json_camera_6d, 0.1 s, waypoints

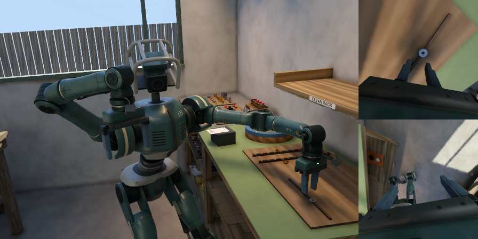R -148 85 837, 7 96 28, -80 22 -56, 110. L 476 251 1054, 6 96 28, -89 18 -42, 36. Base. Camera 623, -7 -96 -28
{"right": {"position": [-0.148, 0.085, 0.837], "rotation": [0.597, 0.188, -0.780, -0.799, 0.219, -0.559], "gripper": 0.110}, "left": {"position": [0.476, 0.251, 1.054], "rotation": [0.457, 0.226, -0.860, -0.888, 0.180, -0.424], "gripper": 0.036}, "base": [0.000, 0.000, 0.000]}

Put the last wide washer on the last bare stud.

{"right": {"position": [-0.147, 0.085, 0.837], "rotation": [0.597, 0.189, -0.779, -0.799, 0.220, -0.559], "gripper": 0.110}, "left": {"position": [0.480, 0.257, 1.032], "rotation": [0.455, 0.216, -0.864, -0.888, 0.192, -0.419], "gripper": 0.036}, "base": [0.000, 0.000, 0.000]}
